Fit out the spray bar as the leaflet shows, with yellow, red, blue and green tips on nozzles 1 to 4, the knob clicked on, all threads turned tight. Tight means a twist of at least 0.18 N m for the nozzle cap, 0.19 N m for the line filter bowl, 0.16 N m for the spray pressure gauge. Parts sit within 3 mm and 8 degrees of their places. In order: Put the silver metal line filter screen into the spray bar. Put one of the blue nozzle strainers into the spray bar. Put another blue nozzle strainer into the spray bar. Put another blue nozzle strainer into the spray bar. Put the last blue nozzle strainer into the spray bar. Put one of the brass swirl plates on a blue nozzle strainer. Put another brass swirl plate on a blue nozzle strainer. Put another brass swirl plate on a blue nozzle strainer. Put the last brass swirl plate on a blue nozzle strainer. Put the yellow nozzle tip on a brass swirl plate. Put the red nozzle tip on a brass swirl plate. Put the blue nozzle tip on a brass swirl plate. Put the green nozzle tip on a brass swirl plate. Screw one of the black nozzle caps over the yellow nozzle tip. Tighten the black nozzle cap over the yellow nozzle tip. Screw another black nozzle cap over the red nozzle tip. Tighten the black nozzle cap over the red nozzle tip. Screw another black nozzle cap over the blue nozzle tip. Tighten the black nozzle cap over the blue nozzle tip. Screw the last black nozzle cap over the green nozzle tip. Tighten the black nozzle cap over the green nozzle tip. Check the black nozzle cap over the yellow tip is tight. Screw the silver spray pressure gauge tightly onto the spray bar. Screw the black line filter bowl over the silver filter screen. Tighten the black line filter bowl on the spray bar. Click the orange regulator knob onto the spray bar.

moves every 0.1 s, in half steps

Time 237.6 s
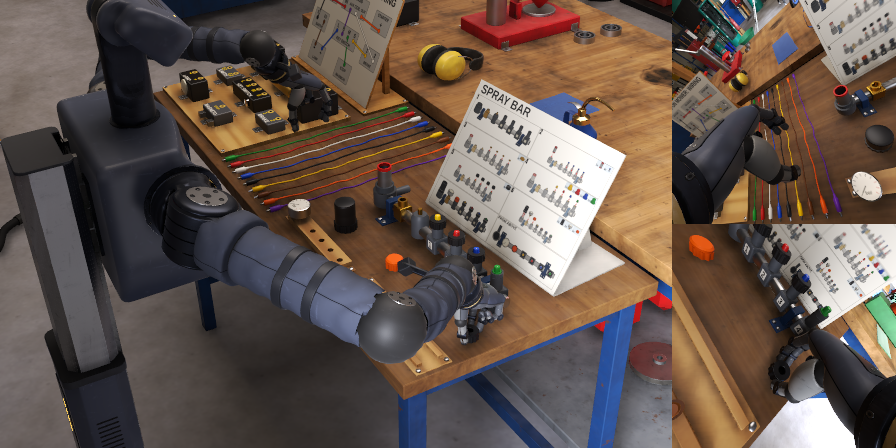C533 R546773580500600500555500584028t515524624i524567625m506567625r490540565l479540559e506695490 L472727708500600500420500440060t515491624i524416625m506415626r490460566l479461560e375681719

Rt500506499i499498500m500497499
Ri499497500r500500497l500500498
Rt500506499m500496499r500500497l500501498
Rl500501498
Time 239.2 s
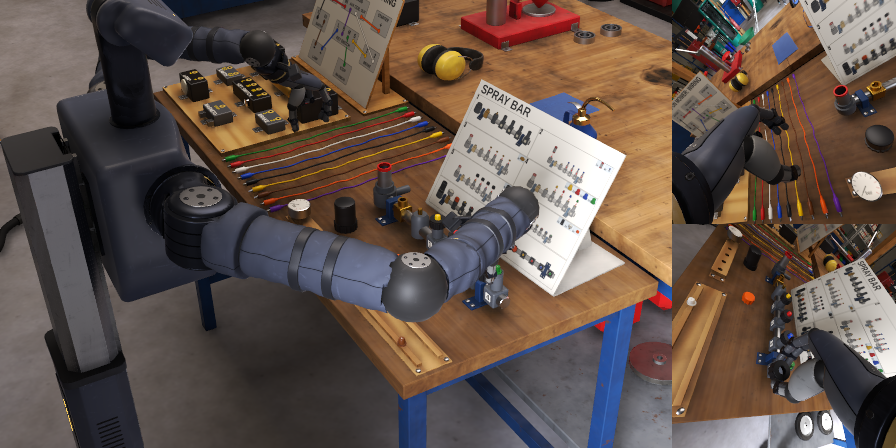C533 R555746592500600500487500599027t515524624i523567625m506567625r490543557l479541551e514688503 L472727708500600500420500440060t515491624i524416625m506415626r490460566l479461560e375681719

R530470542500464500500
R527484537498464499500
R522498529498462499500
R512516519500462500500
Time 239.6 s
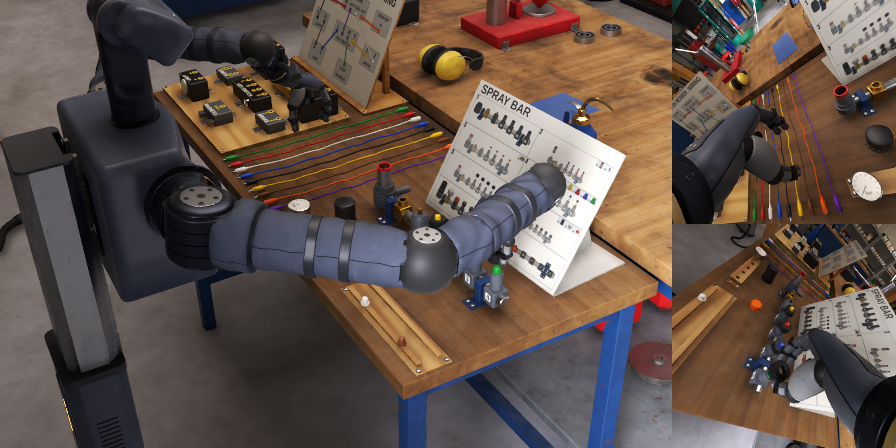C533 R560743599500600500460500592027t515524624i523567625m506567625r490543557l479541551e519689520 L472727708500600500420500440060t515491624i524416625m506415626r490460566l479461560e375681719

R505530510500466500500
R501532503500480500500
R502526501e502504513
R501514498
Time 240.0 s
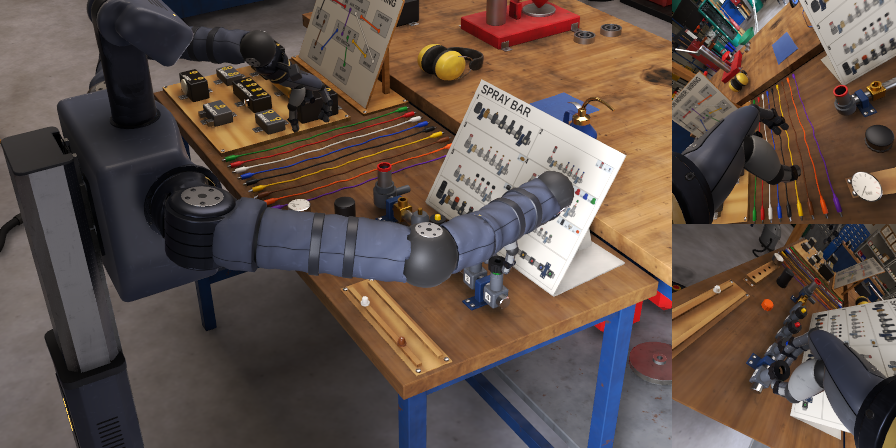C533 R560749600500600500449500586027t515524624i523567625m506567625r490543557l479541551e520692528 L473727708500600500420500440060t515491624i524416625m506415626r490460566l479461560e375681719

hold
hold
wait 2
R501504498
R499508497
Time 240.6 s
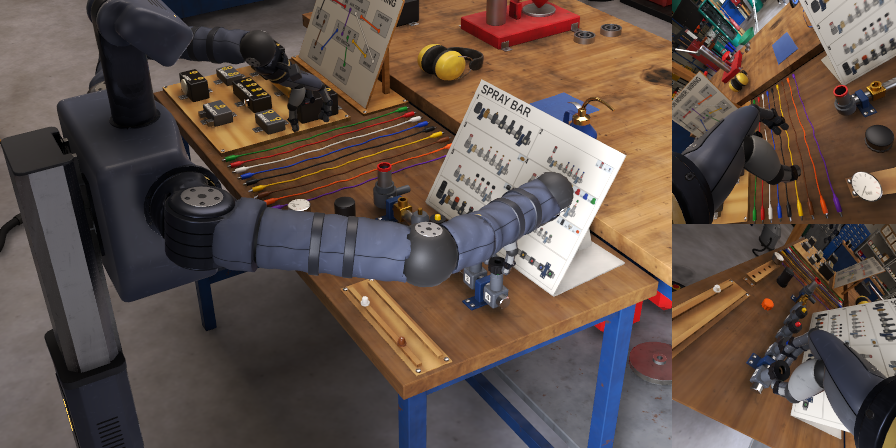C533 R560750600500600500449500586027t515524624i523567625m506567625r490543557l479541551e520692527 L473727708500600500420500440060t515491624i524416625m506415626r490460566l479461560e375681719

R498510499500498500500
R498510499
R500512500
R500512500
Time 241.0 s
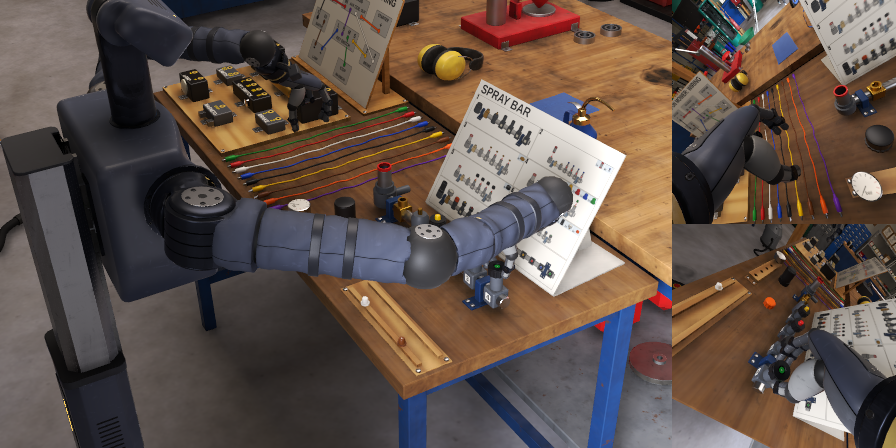C533 R560752600500600500448500586027t515524624i523567625m506567625r490543557l479541551e520693528 L472727708500600500420500440060t515491624i524416625m506415626r490460566l479461560e375681719

R500508500
R501506498
R499508497
R500500500
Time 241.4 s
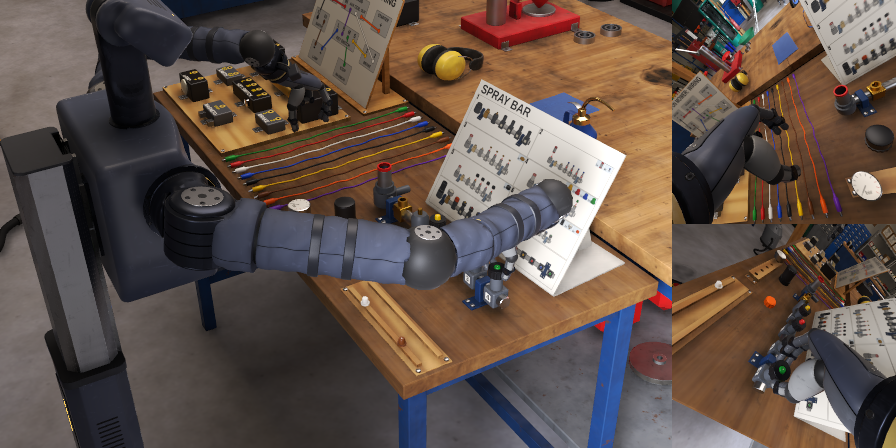C533 R560753600500600500448500586027t515524624i523567625m506567625r490543557l479541551e520694528 L472727708500600500420500440060t515491624i524416625m506415626r490460566l479461560e375681719

hold
hold
hold
hold
hold
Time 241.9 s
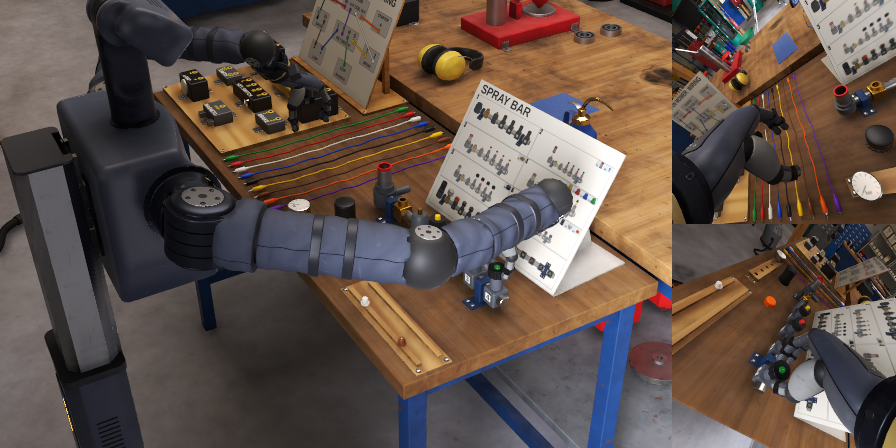C533 R560753600500600500448500586027t515524624i523567625m506567625r490543557l479541551e520694528 L472727708500600500420500440060t515491624i524416625m506415626r490460566l479461560e375681719

R499502497500544500500
R501502498500588500500t501514497i499494499m500493497e486484411
R499500496501594498500t502518496i499492498m499492497
R499500497501582498500m499491497e488462443
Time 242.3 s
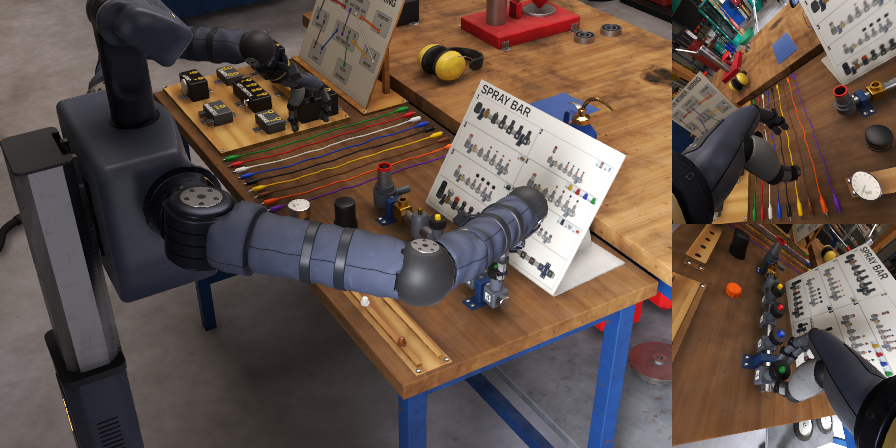C533 R560753600500600499501501600026t514526624i524567625m506567625r490543557l479541551e518691515 L472727708500600500420500440060t515491624i524416625m506415626r490460566l479461560e375681719

R500502500500574500500t503516496
R500502500502568501500r500501499l500500499
R498500499502564501500
R498502499500562500500e500462500
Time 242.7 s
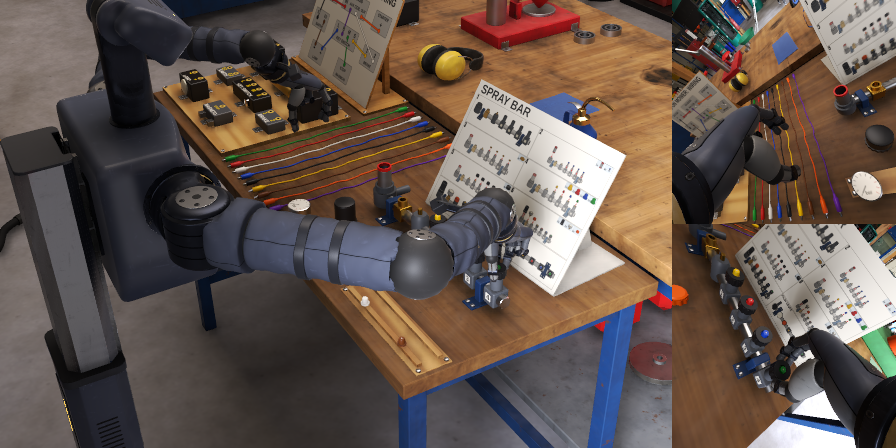C533 R560753600500600500549500587026t515526624i524567625m505566625r490543556l478541551e517683509 L472727708500600500420500440060t515491624i524416625m506415626r490460566l479461560e375680719

R498502499500562500500
R498502499500566500500e505482516
R498502499500570500500
R500500500500576500500
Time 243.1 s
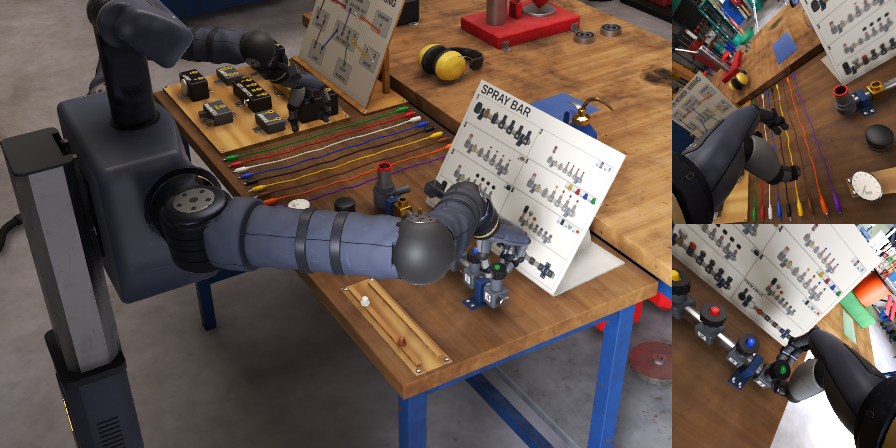C533 R560753600500600500584500554026t515526624i524567625m505566625r490543556l478541550e517679512 L472727708500600500420500440060t515491624i524416625m506415626r490460566l479461560e375681719

R500502500500590500500
R499502502498604499500e518506572
R499502502497612501500
R499502502497614501500e514512600
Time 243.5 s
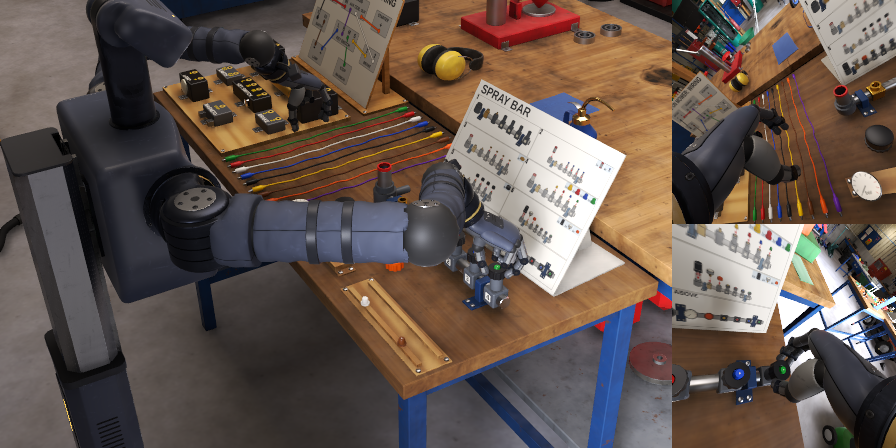C533 R560753600500600501598500480026t515525624i524567625m505566625r490543556l478541550e521681525 L472727708500600500420500440060t515491624i524416625m506415626r490460566l479461560e375681719

R500500500497614501500
R500500500498604499500t502513497i499494498m500493497
R499500502498562499500t501504499i500498499m500498499e499514559
R499500502499512502500t501500500i500501500m500501500
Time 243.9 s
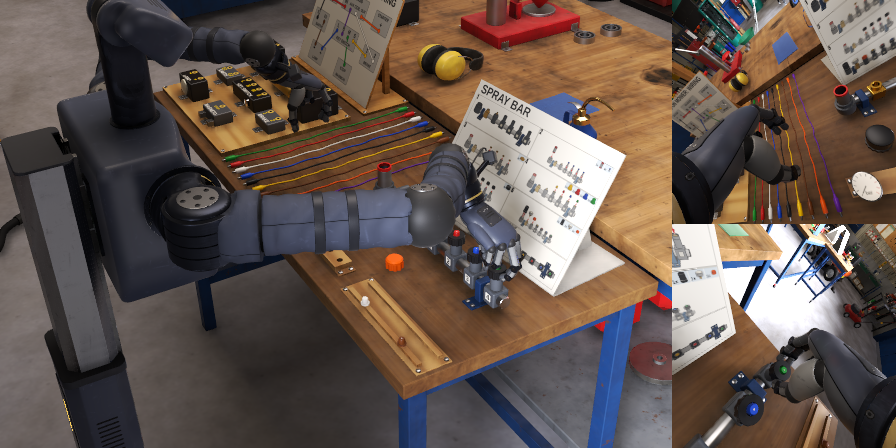C533 R560753600501600500572499430027t514525624i524567625m505566625r490543556l478541550e521685542 L472727708500600500420500440060t515491624i524416625m506415626r490460566l479461560e375681719

R502500501499454502500t501498500i500503500m500502500
R503500499499410502500t501497500i500503500m500503500e500480426
R499500497499392502500
R499500497500388500500m500501500e490484406
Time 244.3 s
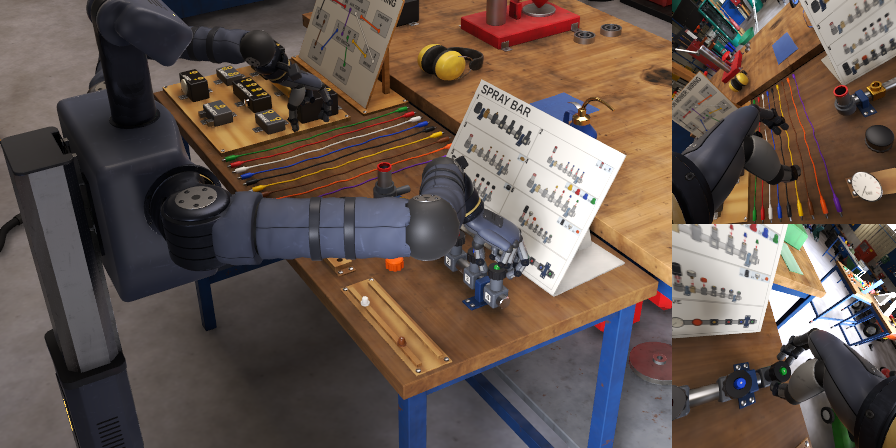C533 R560753600500600500599500487034t515521624i524570625m505570625r490543556l478541550e521681530 L472727708500600500420500440060t515491624i524416625m506415626r490460566l479461560e375681719

R498502499500388500500m500501500r500499501l500499501
R498500499502390501500t500501500r500500503l500500503e481490420
R498500499502404501500r500500504l500499503e484484442
R500498500502420501500i500501500m501501500r500499503l501499505
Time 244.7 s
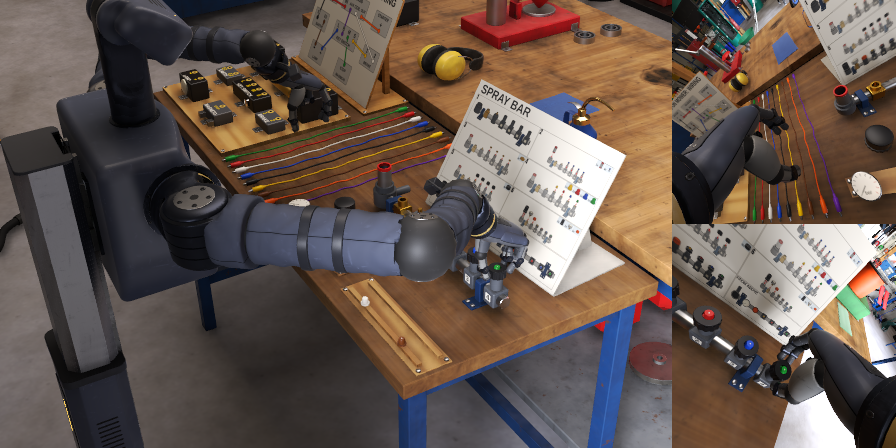C533 R560753600500600499581500558034t515522624i524570625m505571625r490543559l478540554e518679514 L473727708500600500420500440060t515491624i524416625m506415626r490460566l479461560e375680719

R501500498500430500500r500496504l501499504
R503500499502434501500r500497504l500500503
R503498499502440501500r500498503l500500502
R502498501500442500500r500500502l500500502
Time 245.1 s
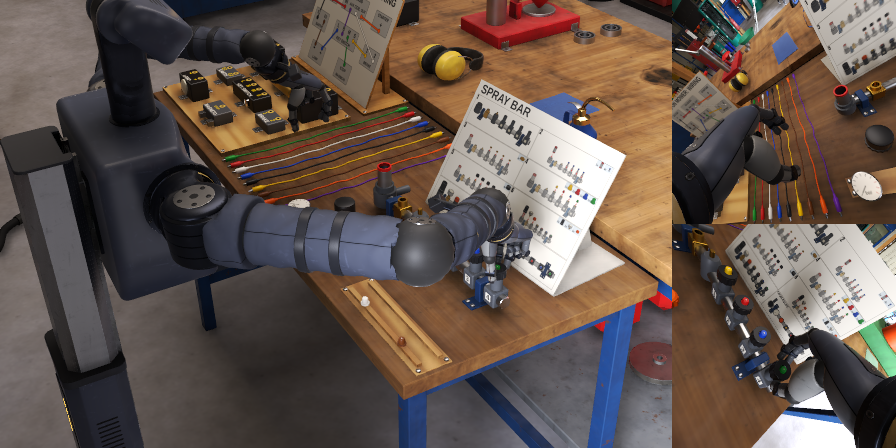C533 R560753600500600499546500589034t515522624i524571625m506571625r490539564l478540558e517679511 L472727708500600500420500440060t515491624i524416625m506415626r490460566l479461560e375680719

R502500501500440500500r500500502e502544505
R499500502500432500500e502568511
R500500500500426500500r500501501e501576522
R500498500502430501500t500505500i500496500m500495500r500501501l501499501e504564537
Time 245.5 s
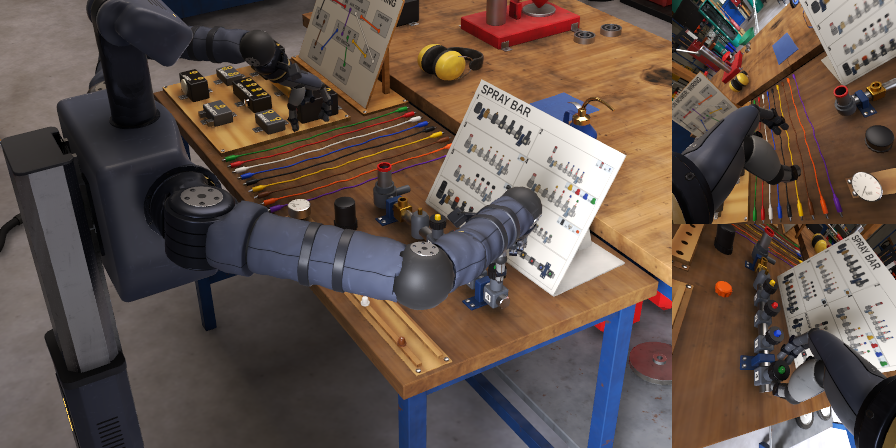C533 R561753600500600499497501600034t515522624i524571625m506571625r490540565l478540559e517691513 L473727708500600500420500440060t515491624i524416625m506415626r490460566l479461560e375681719

R498502499502458501500t500501500
R498500499500488500500t500499500m500495500
R500500500500502500500i500501500m500495500
R501500498500512500500t500506499i499499500m500498499
